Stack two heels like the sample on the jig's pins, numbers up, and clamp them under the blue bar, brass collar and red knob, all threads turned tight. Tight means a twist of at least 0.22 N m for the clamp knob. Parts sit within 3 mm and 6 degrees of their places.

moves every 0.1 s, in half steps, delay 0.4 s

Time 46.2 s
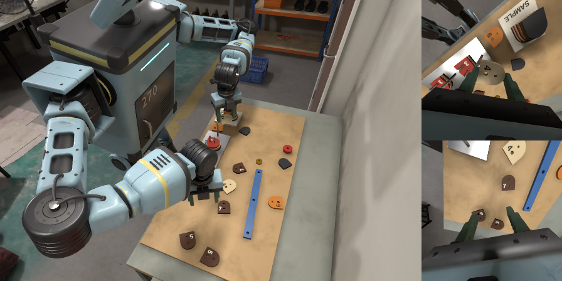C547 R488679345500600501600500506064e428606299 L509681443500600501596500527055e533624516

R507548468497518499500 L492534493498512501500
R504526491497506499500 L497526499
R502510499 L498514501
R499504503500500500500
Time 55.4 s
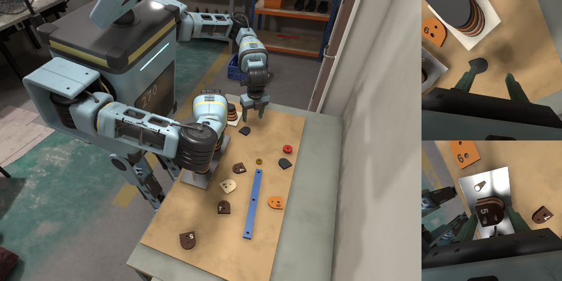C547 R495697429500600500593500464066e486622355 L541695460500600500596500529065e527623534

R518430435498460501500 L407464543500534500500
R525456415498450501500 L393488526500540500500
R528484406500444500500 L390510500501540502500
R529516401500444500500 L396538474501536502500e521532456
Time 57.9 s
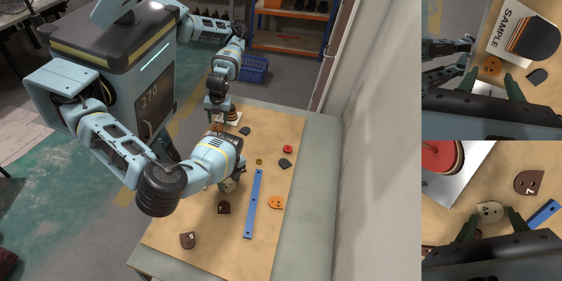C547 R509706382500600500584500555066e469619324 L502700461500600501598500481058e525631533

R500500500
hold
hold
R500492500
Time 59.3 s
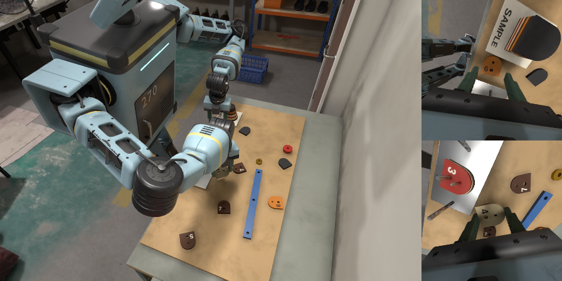C547 R502694386500600500594500533055e468614322 L502700461500600501598500481058e525631533

R483510514500520500500
R496514505
R498518501
R500514500501500502500
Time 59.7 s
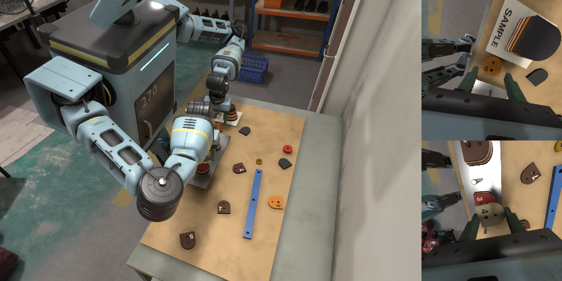C547 R485685399500600500596500472055e467626324 L502700461500600501598500481058e525631533

R502506499
hold
hold
hold
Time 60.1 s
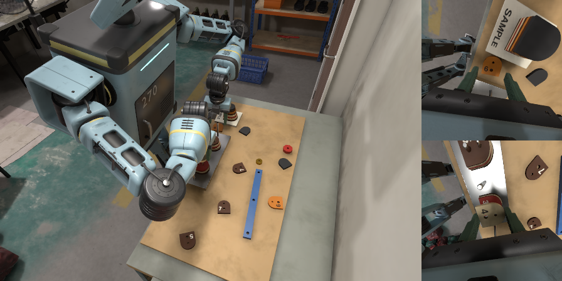C547 R483688401500600500593500463055e467629326 L502700461500600501598500481058e525631533

R498500501
R498504501
R497508502499500498500
R498508501
R498508501
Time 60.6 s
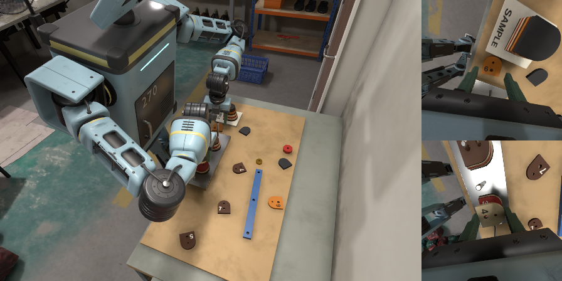C547 R483689401499600500593501463055e467630325 L502700461500600501598500481058e525631533

R500508500
R500508500
R500508500
R500506500
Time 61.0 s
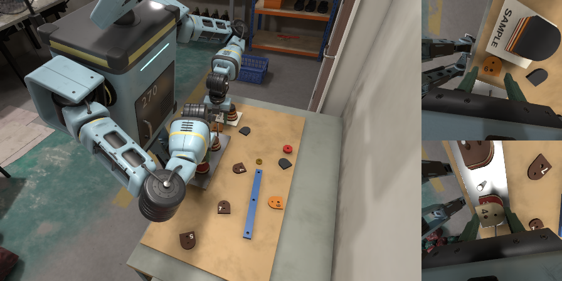C547 R483690401500600500593500463055e467630326 L502700461500600501598500481058e525631533

hold
hold
R500506500 L500506500
R500512500 L500514500
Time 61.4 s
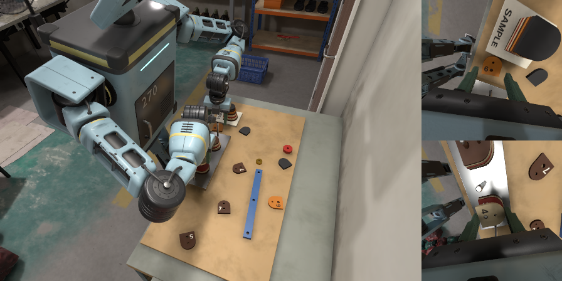C547 R483692401500600500593500463055e466631326 L502700461500600501598500481058e525631533

R500520500 L499526498498500501500
R502526499501500502500 L501532497
R502526499 L502532499
R499522498 L500528500
R500514500 L500516500499500498500
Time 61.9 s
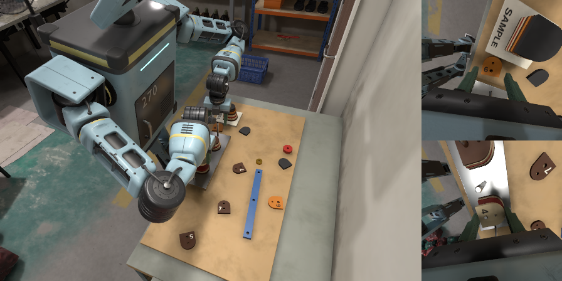C547 R483693401500600500593500463055e466632326 L502702461500600501598500481058e525632533

R500506500500500500510 L500506500499500498480
hold
hold
hold
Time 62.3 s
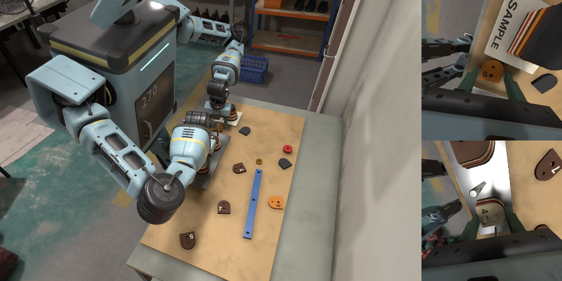C547 R483698401499600500593501463055e465635326 L502708461500600500598500481058e524635532

R500498500
R500488500 L500492500
R501474497 L500478500
R499446482500496500500 L504452495500504500500
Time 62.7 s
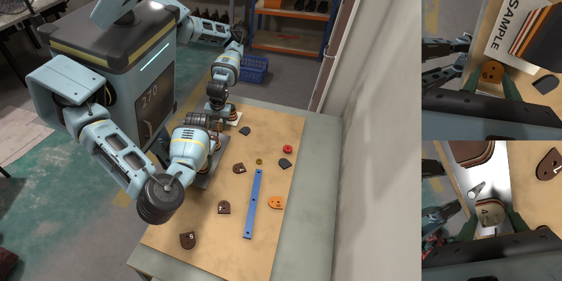C547 R483699401499600500593501463065e465635326 L502709461501600500598499481046e523636532

R494420460500490500495 L510428490500512500500
R488412422500480500500 L529412470500534500500e530444476
R484422390500472500500 L546408451503560501500
R482448370500470500500 L549408436502582499500
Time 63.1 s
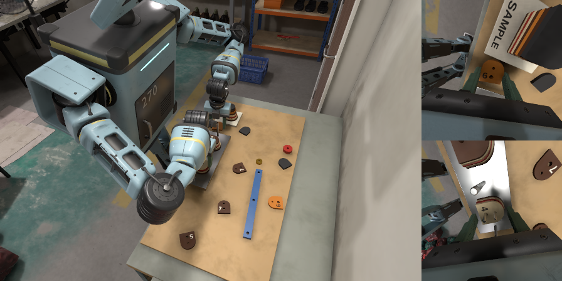C547 R483695400499600500593501464065e465634326 L502706461500600500598499480046e524635533

R479480365500468500500e371456421 L536418429502592499500
R481510368500468500500e367472439 L514442435500596500500
R481532368500468500500e371486458 L494468441500598500500
R481560368498468501500e381496473 L471488448499596498500
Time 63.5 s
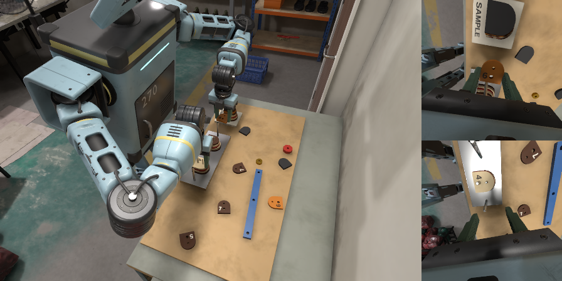C547 R480678382500600500598500479060e455621312 L509687453500600500586500450046e529624528

R482580370498468501500 L450500452499596498500
R485584391499472498500 L434510459500590500500
R488580417499478498500 L427526468500580500500
R494554457 L445544480500554500500
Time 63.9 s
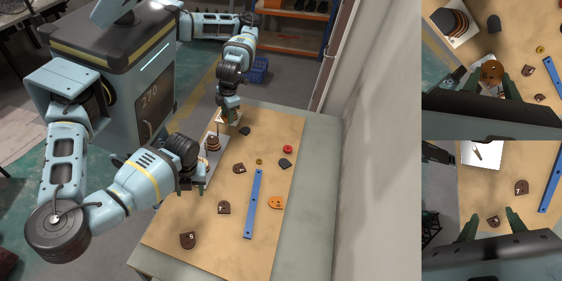C547 R476682353500600501600500502060e426614299 L511676439500600500532500405046e536615513

R498532485498496501500 L467556491498528501500
R502512499 L487544498498510501500
L498526501
L500512500
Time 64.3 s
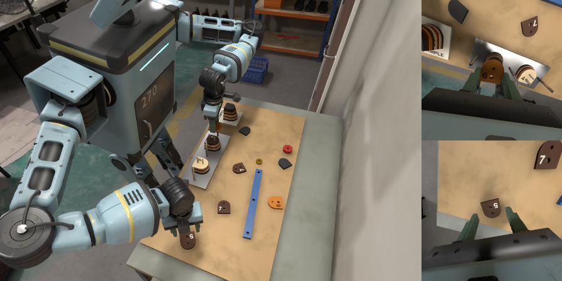C547 R473699332500600500598500520060e410616297 L497680431501600500470501405046e537617497

hold
hold
hold
hold
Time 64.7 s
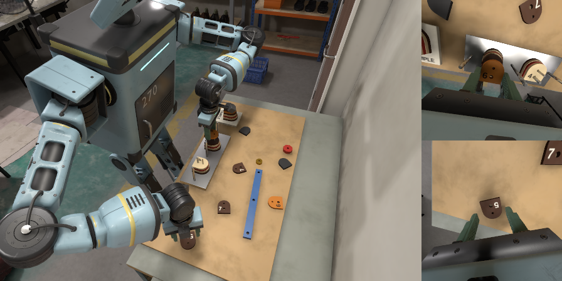C547 R473701331500600500598500521060e410617297 L494688430501600500463500407046e536622494

L500502500
L502504499
L502508499501500502500
L502508499
L500508500
L500508500
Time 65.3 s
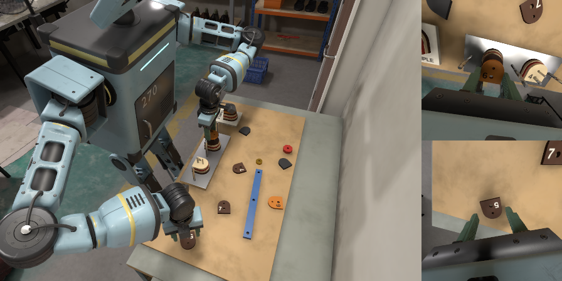C547 R473701331500600500598500521060e410617297 L494688430501600500463500407046e536623494

L500508500
L500506500
L500504500
hold
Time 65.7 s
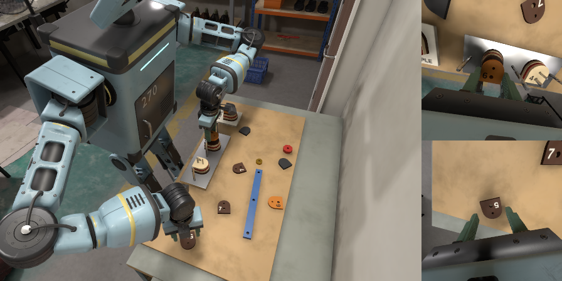C547 R473701331500600500598500521060e410617297 L495690430500600500463500407046e536624494

hold
hold
R501506502 L499502498
R499514503 L499506498
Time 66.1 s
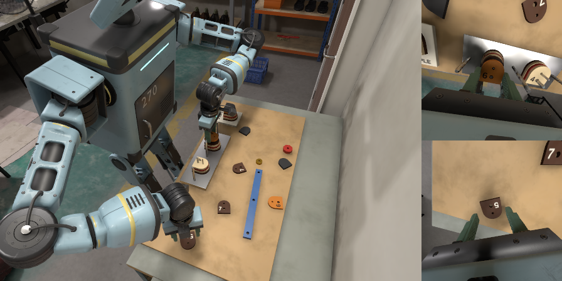C547 R473701331500600500598500521060e410617297 L495691430500600500463500407046e536624494

R499526503502498499500 L499510498
R500532504 L497512499
R500532504 L498512501
R498526501 L500510500
R500516500 L500508500
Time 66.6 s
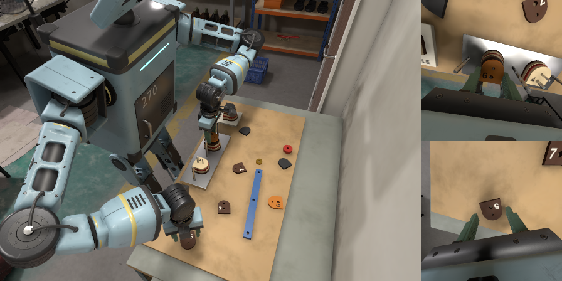C547 R473703332500600500598500521060e411618297 L495692430500600500463500407046e535625494

R500506500500500500480 L500504500500500500510
L500502500500500500509
hold
hold
